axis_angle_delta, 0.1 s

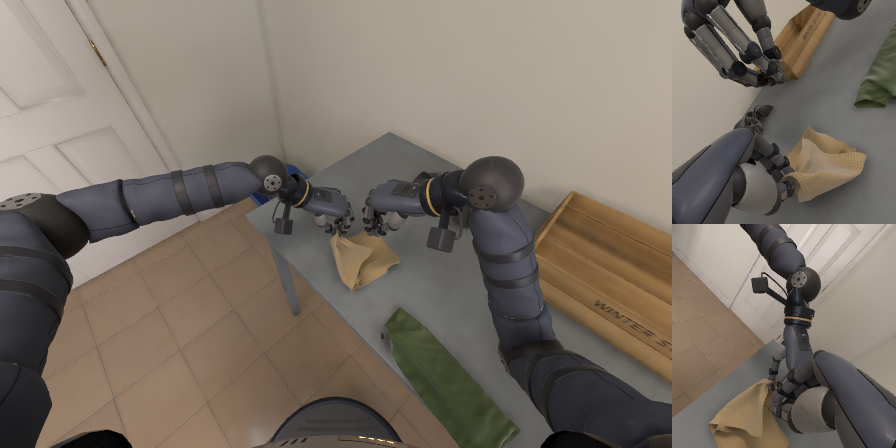R 449 -77 222, 10 14 -98, 54 83 17, 0, tips 15 43 124, 21 53 126, 4 51 125, -13 51 122, -27 53 109. L 520 1 131, 9 -10 -99, -14 98 -11, 0, tips 15 -41 123, 21 -56 125, 4 -57 124, -13 -52 122, -28 -54 109. Base. Head 0 50. Camera 127 0 624, 64 0 -77, 0 -100 0

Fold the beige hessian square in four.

right position: 0.0 0.0 0.0; thumb: 0.1 0.4 -0.1; index: 0.0 -0.3 -0.1; middle: 0.0 -0.1 -0.1; ring: 0.0 0.0 -0.1; little: 0.0 0.0 0.0
left position: 0.4 0.0 0.0; gripper: 0.0; thumb: 0.2 -1.3 -0.5; index: 0.0 0.9 -0.3; middle: 0.0 0.2 -0.1; ring: 0.0 0.0 0.0; little: 0.0 0.0 0.0
base: -0.4 0.0 0.0
